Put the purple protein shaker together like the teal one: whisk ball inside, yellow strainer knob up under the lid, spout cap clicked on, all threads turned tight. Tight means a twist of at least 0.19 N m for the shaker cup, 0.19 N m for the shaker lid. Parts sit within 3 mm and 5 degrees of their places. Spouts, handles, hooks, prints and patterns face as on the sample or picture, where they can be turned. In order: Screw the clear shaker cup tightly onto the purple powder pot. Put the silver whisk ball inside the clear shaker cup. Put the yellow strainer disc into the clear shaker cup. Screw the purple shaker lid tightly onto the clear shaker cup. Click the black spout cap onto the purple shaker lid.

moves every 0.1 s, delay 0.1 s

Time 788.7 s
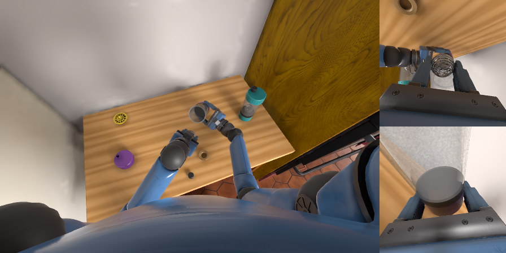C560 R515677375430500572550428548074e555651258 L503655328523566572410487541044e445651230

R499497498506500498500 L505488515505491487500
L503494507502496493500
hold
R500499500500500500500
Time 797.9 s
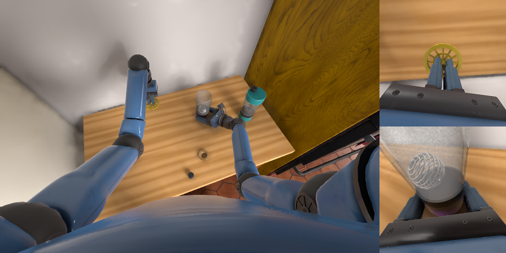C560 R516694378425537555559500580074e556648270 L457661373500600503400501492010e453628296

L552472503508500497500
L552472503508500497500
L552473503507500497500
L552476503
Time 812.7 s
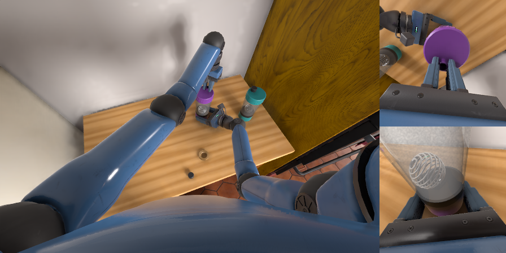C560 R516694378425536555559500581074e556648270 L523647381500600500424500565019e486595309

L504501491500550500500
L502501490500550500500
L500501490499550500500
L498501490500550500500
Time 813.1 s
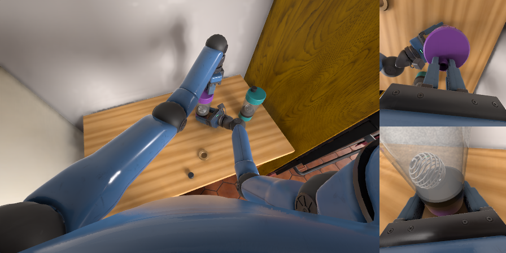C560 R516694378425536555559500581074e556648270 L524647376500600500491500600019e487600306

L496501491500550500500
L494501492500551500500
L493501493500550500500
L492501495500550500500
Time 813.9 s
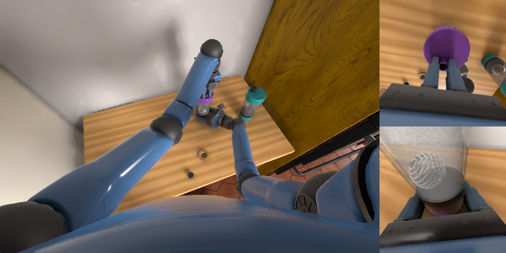C560 R516694378425536555559500580074e556648270 L518647371500600500599500513019e483610302

L495501502500530500513
L497501501500517500500
hold
hold
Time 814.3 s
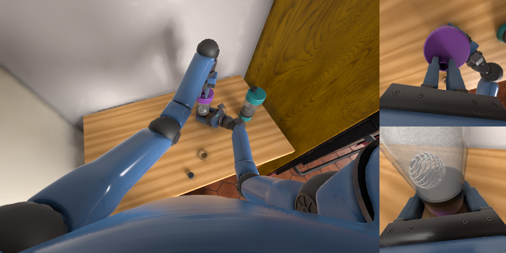C560 R516694378425536555559500580074e556648270 L516647371500600500597500475019e482611302

hold
hold
L500500501500498500540
L500498501500489500500
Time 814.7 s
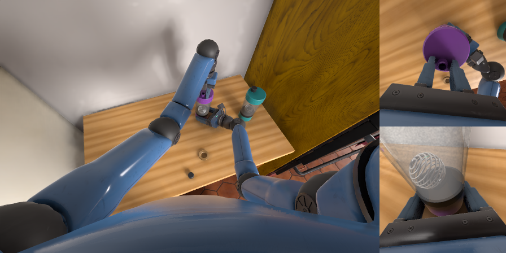C560 R516694378425536555559500580074e556648270 L516648371500600500597500475032e482611302

L500497501500478500500
L501498502500466500500
L502499503500457500500
L502500504500454500500
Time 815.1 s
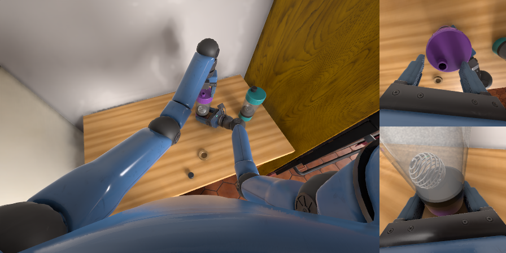C560 R516694378425536555559500581074e556648270 L516647372500600500599500516072e482609303

L502500505500453500500
L502500505500452500500
L501500504500452500500
L501500504500453500500
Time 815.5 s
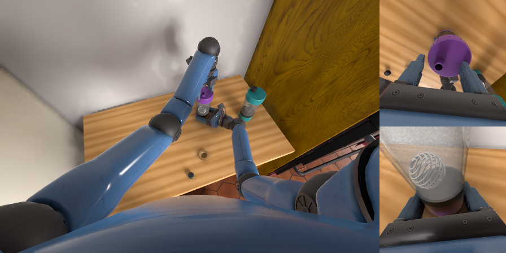C560 R516694378425536555559500581074e556648270 L517647373500600500570500571072e483607304

L502500504500453500500
L502499504500452500500
L502500504500452500500
L502500504500453500500
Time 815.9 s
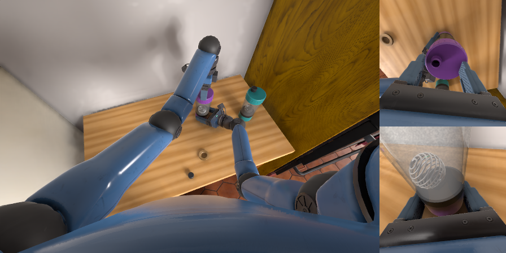C560 R516694378425536555559500581074e556648270 L518647375500600500505500600072e483605305

L502500504500454500500
L501501503500461500500
L500503501500471500500
L500505500500484500500
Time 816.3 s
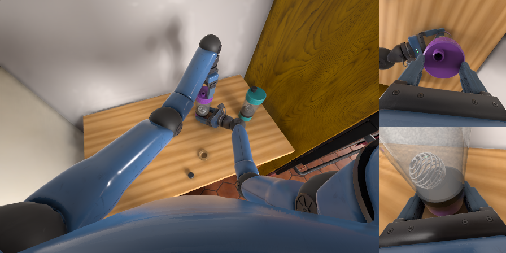C560 R516694378425536555559500581074e556648270 L519647377500600500442500581072e484603306

L500507500
L500509500500499500500
L500512500
hold
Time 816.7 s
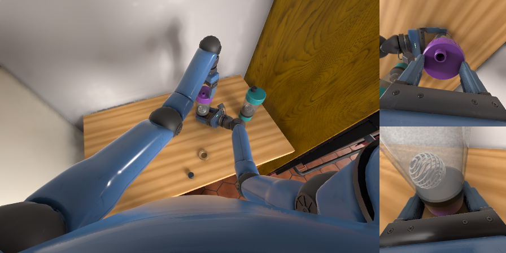C560 R516694379425536555559500580074e556648271 L519648377500600500430500572072e484603307

L500513500
hold
hold
L500513500499511500500
L500513500499524500500
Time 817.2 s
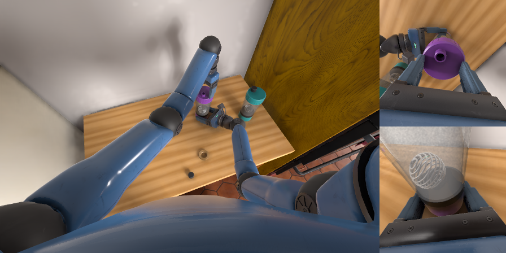C560 R516694379425536556560500580074e556648271 L519648378500600500435500576072e484603307

L500513500500535500500
L500513500500542500500
L500513500500546500500
L500513500500547500500
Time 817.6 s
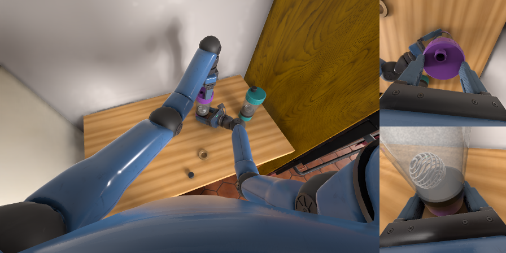C560 R516694379425536556560500580074e556648271 L519648377500600500488500599072e484603307

L500513501500547501500
L500513501500547501500
L500513501500547500500
L500513501500546500500
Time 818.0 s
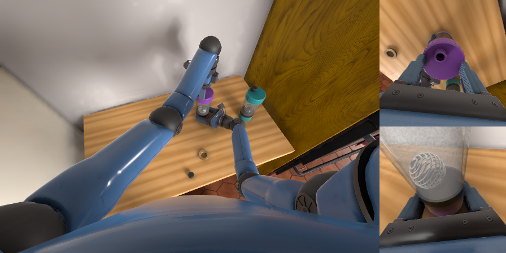C560 R516694379425536556560500580074e556648271 L518648377500600500547500588072e484603307

L501513501500541500500
L501513501500535500500
L501513501500529500500
L501513501500524500500
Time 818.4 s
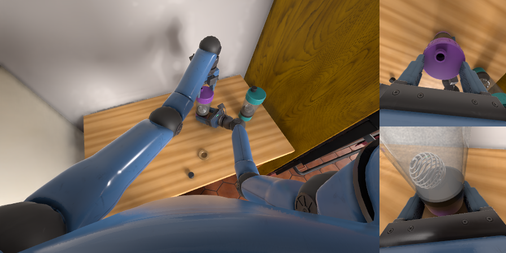C560 R516694379425536556560500580074e557648271 L518648377500600500589500545072e484603307

L501513501500520500500
L501513500500516500500
L501513500500509500500
L501513500500504500500
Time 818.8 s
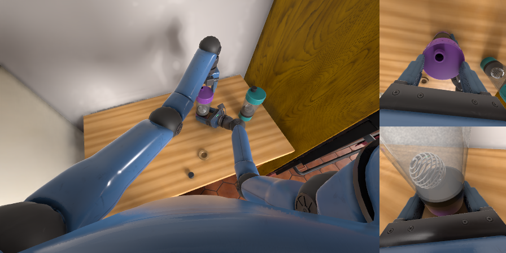C560 R516694379426536556560500580074e556649270 L518648377500600500596500526072e484603307

hold
hold
L501513500500508500500
L501513500500512500500
L500513500499510500500
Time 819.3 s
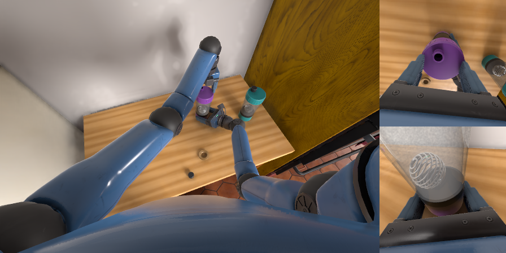C560 R516694379426536557561500579074e556649270 L519648377500600501598500519072e484603307

hold
L499513500500503500500
hold
hold
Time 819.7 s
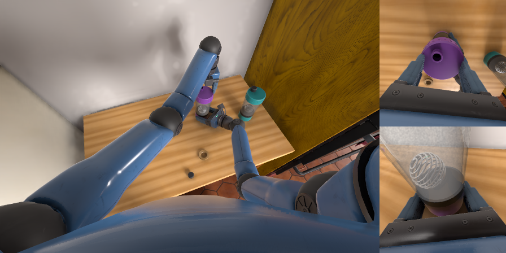C560 R516694379426536557561500579074e556649270 L519648377500600500599500516072e484603307

L499509500
L499505500
L500498499
L502490497
L507483489
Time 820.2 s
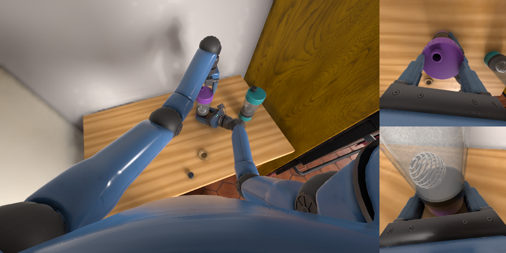C560 R516694378425536555559500580074e556648269 L519647376500600500599500515072e484603306

L511483481501501499483
L512491475506500497500
L511499471510500494500
R499501495 L507506465511500493500
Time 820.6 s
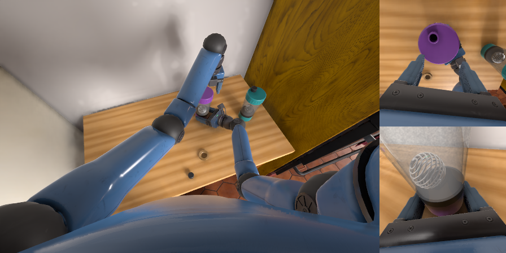C560 R516694378425536555559500581074e556648270 L523642368503600507599496515072e484615297

R495501485 L502513458509501493500
R494501482 L497520452507501494500
R496501489500498500500 L489525451504500496500
R499501497499495500500 L484529452
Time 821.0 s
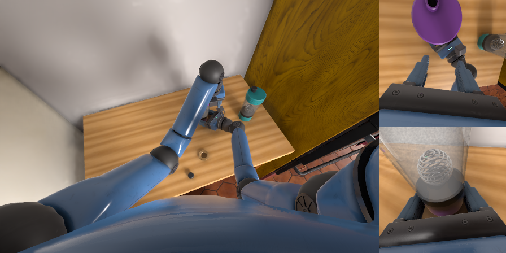C560 R514694373425536555559500581074e556650264 L524648349513597520598484512055e477635278

R500501501499493499500 L483531454
R500501501500493500500 L483531454498500500500
R500501500500495500500 L482531453496500501500
R500501500499497499500 L482530452495500502500
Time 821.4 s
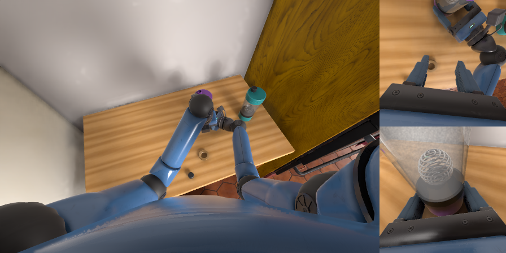C560 R514694372420536548551500586074e556649268 L516661327514597519598483513055e466646259

L482529452495500503500
L482530453494500504500
L483530454493501505500
L484527457493501505500
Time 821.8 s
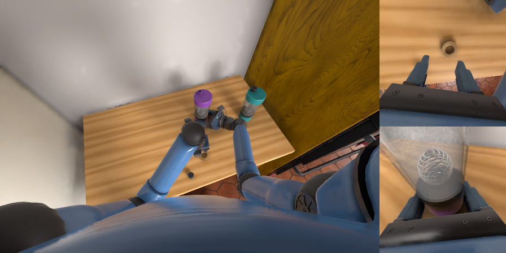C560 R514694373419536546549500587074e557648270 L509674306509599511598489514055e455651243

L486523463494500505500
L490518472495500504500
L493512481497500503500
L496506489498500502500
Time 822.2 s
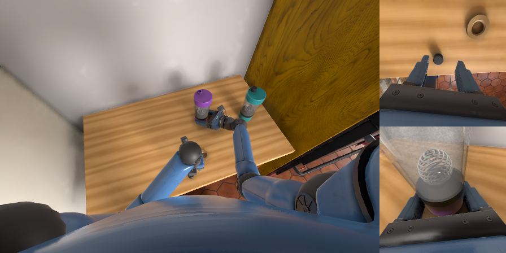C560 R514694373419536546550500587074e557648270 L504684291503600503599497514055e449651235

L498502496
hold
hold
L500504500499500500489
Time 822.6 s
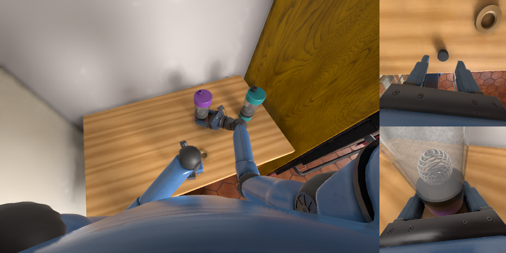C560 R514694373419536546550500587074e557648270 L503685289501600502599498514055e448651235

L501509500
L501515500499500501500
L500520499
L500520500499500501500
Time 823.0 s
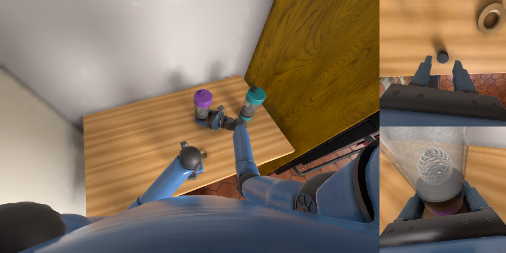C560 R514694372419536546550500587074e557648269 L503690289501600501599499514044e448652234

L500518500
L500513500
L500508500
hold
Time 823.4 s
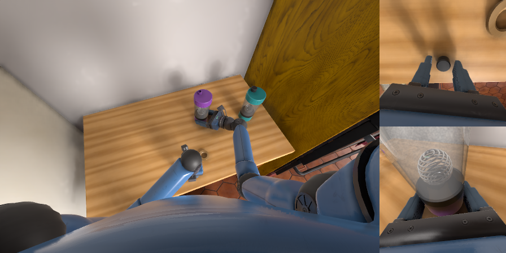C560 R514694372419536546550500587074e557648270 L503697289500600500599500514044e447651234

L500501500
L500500500500500500471
hold
hold
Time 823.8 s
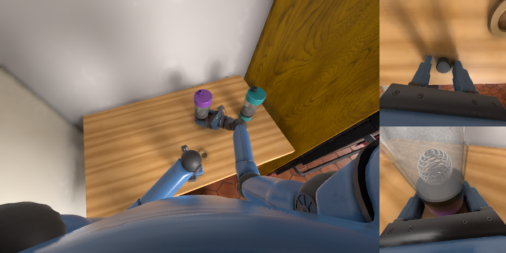C560 R514694373419536546550500587074e557648270 L503697289500600500599500514044e447652234

hold
hold
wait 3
L500497501
L500493503
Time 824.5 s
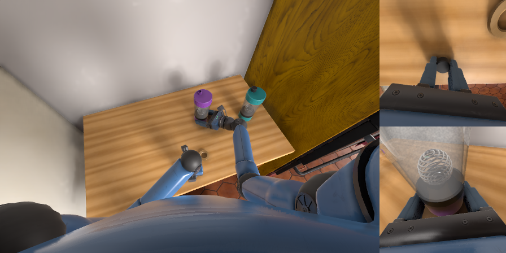C560 R514694373419536546550500587074e557648270 L503697289500600500599500514026e447652234

L501487508
L502481514
L503474523501500499500
L504469531503500498500
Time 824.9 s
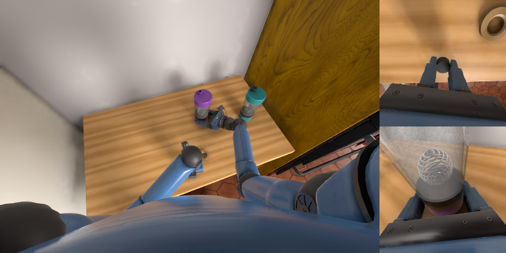C560 R514694373419536546550500587074e557648270 L503692293500600500599500514026e450651236

L504466537506500496500
L505464541509500494500
L505463543510500493500
L505463543510500494500
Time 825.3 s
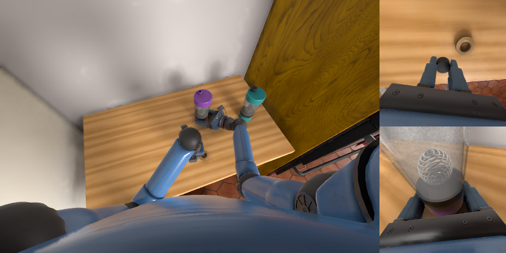C560 R514694372419536546550500587074e557648269 L505677308506599508599493514026e456650245

L505463543509500495500
L505463542509499496500
L505464542509499496500
L506464542508500497500
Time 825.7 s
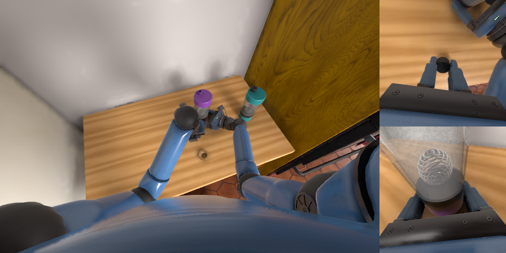C560 R514694372419536546550500587074e557648269 L507658330515596524598482512026e464646261

L505463543507500498500
L505464543506500498500
L505467543504500499500
L505471542
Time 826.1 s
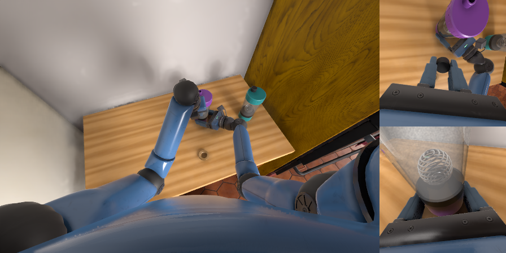C560 R514694373419536546550500587074e557648270 L509643349518593533597478510026e470638277

L505481542497499503500
L505493541493499505500
L504504536489500507500
L504510529485500508500
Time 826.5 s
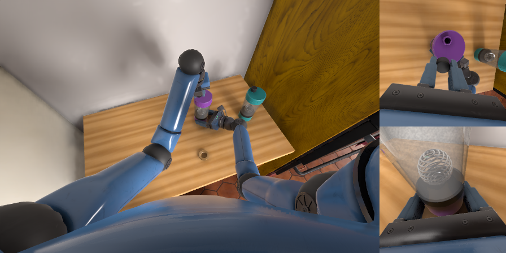C560 R514694373419536546550500587074e557648270 L511636365514595528598482512026e475627290

L503511520485500507500
L501509512487500506500
L500505505493500504500
hold
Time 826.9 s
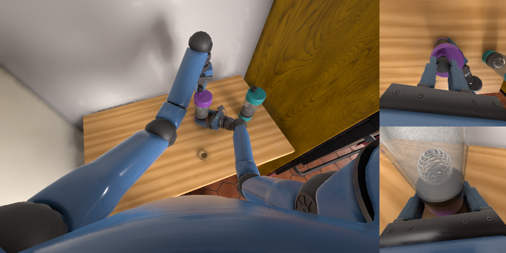C560 R514694372419536546549500587074e557648269 L512640375503600506599496514026e479611303

L500500499500500500500
L500500500
hold
hold
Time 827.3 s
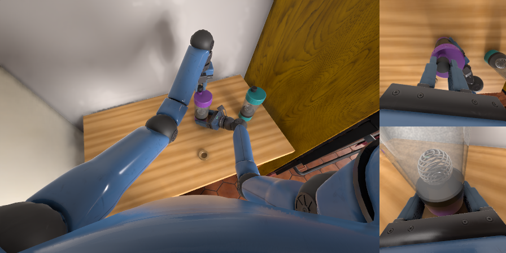C560 R514694373419536546550500587074e557648270 L512640375502600505599497514026e480610304

L500502500498500501500
L500504499497500501500
L501505499497500501500
L501506500497500501500
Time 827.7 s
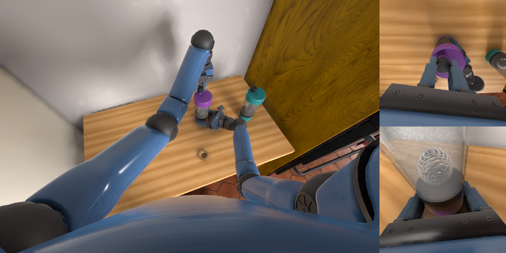C560 R514694373419536546550500587074e557648269 L512642375501600501599499514026e480608305

L501506500
L500505500
L500505500
L500505500
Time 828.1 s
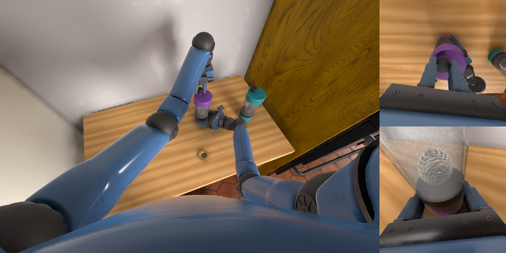C560 R514694372419536546550500587074e557648269 L512644375500600500599500514026e480608305

L500506500
L500506500
L500506500
L500506500
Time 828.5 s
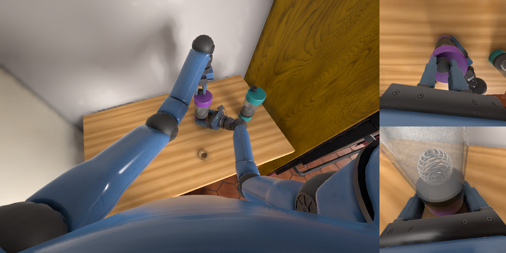C560 R514694373419536546550500587074e557648270 L512646375500600500599500514026e480608305

L499508500
L500510500
L500512500
L500515500
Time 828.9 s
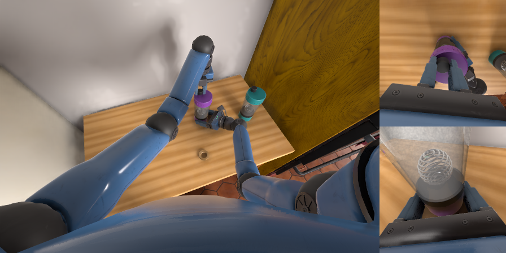C560 R514694373419536547550500587074e557648270 L512647376500600500599500514026e480608306

L500517500
R500501502500500500500 L500501502500500500500
L500500501
L500501501499500500500
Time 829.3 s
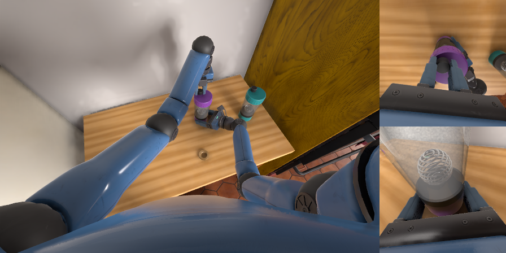C560 R514694373419536547550500587074e557648270 L512647376500600501599499514026e480609305

hold
hold
hold
R500500500500500500500
hold
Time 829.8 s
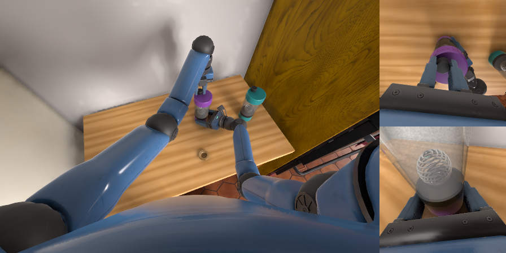C560 R514694373419535547550500587074e557648270 L512647375500600501599500514026e480609305

hold
hold
hold
R500499500
hold
hold
hold
R500500500500500500520 L500501500500500500512
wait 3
L500500500
